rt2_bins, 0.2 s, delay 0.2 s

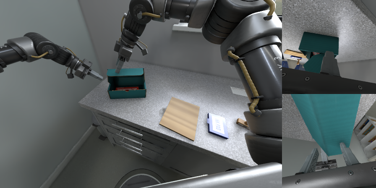R 588 44 188, 7 47 -88, -100 1 -7, 56. L 642 167 95, -1 -72 -70, 99 -9 7, 0. Base. Head -8 44. Camera 131 -10 424, 71 -10 -70, -14 -99 0

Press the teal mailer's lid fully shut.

0 128 128 128 128 128 128 125 145 101 117 129 127 115 252 128 128 128 128 128
